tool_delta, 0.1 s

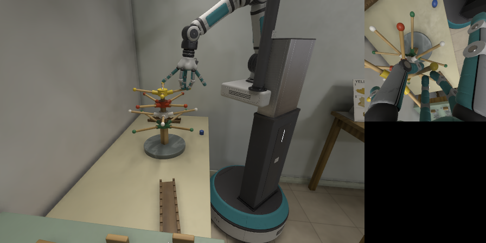R 15 209 918, -10 100 -1, 10 0 -100, 21, tips 0 -18 147, 113 -36 129, 11 15 147, -11 15 147, -113 -36 129. Base. Camera 576, 0 41 91, 100 0 0

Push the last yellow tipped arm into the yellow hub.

R500500508500500499488t500505498i499500501m497497498r502497498l500500501 B500500500
